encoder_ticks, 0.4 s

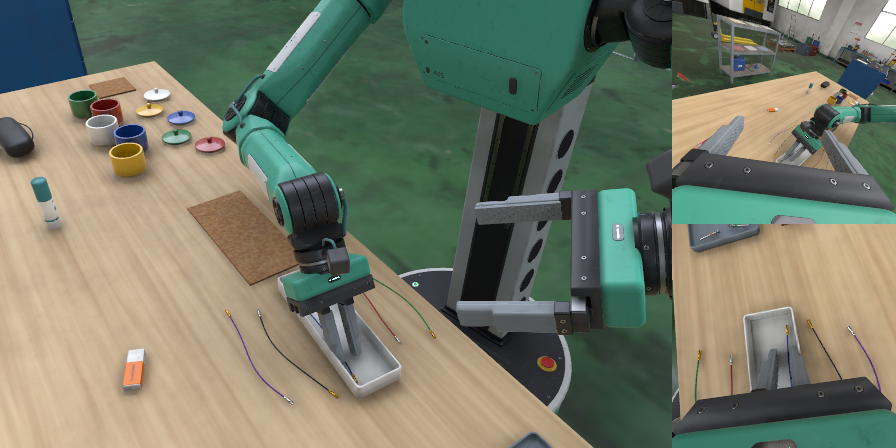R joints 49 10 -63 88 -127 72 -10, 586 123 819, 15 50 -86, 96 -28 0, 16. L joints 38 60 -20 102 -62 60 -38, 617 305 1110, 39 -86 -32, -88 -45 13, 110. Torso joints 623. Camera 981 473 1435, -58 -55 -60, -69 72 1
2610,2160,1328,3052,608,2866,1931,16,2479,2735,1818,3208,1345,2733,1612,110,623

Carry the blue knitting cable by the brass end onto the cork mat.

2604,2164,1322,3076,598,2872,1950,16,2479,2735,1818,3208,1345,2733,1613,110,623
